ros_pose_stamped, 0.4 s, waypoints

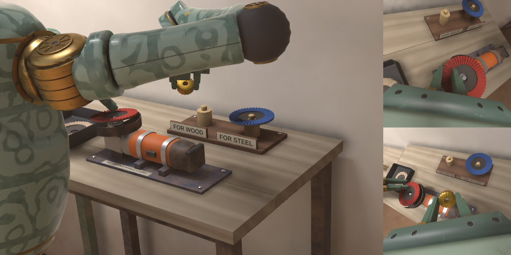R 478 -166 212, 48 39 -79, 53 -84 -9, 39. L 478 74 121, 42 -46 -78, -63 -77 11, 22. Base. Camera -576 -980 645, 74 56 -38, 58 -81 -7
right_pose: {position: {x: 0.4781, y: -0.1655, z: 0.2117}, orientation: {x: -0.912, y: -0.246, z: -0.300, w: 0.131}}
right_gripper: {position: 0.0387}
left_pose: {position: {x: 0.4783, y: 0.0745, z: 0.1214}, orientation: {x: 0.894, y: -0.303, z: 0.289, w: 0.157}}
left_gripper: {position: 0.0220}
base: {forward: 0.0000, left: 0.0000, turn_left: 0.000}

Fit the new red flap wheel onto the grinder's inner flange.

right_pose: {position: {x: 0.4779, y: -0.1656, z: 0.2121}, orientation: {x: -0.912, y: -0.246, z: -0.301, w: 0.131}}
right_gripper: {position: 0.0286}
left_pose: {position: {x: 0.4768, y: 0.0726, z: 0.1142}, orientation: {x: 0.895, y: -0.303, z: 0.287, w: 0.158}}
left_gripper: {position: 0.0000}
base: {forward: -0.0001, left: 0.0001, turn_left: 0.000}
